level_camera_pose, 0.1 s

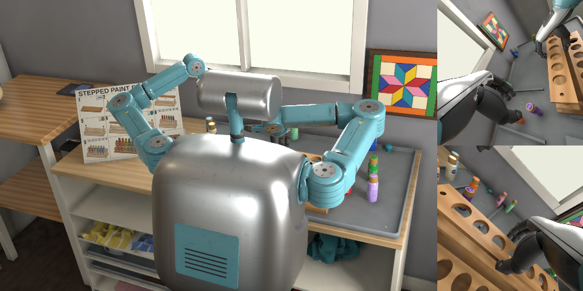R 124 932 1424, 0 100 1, 42 -1 91, 52, tips 15 12 124, 24 79 125, 6 79 125. L -42 841 1591, 0 100 0, -97 0 -26, 33, tips 15 -23 125, 24 -71 125, 7 -71 125. Base. Camera 1082, -5 53 85, 100 10 0
R531733606500600501542499591052t500500500i500500500m500500500 L489710648500600500403500474033t500500500i500500500m500500500 B500500500

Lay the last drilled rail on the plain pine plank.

R531733606500600501542499591037t501511499i499494500m500495499
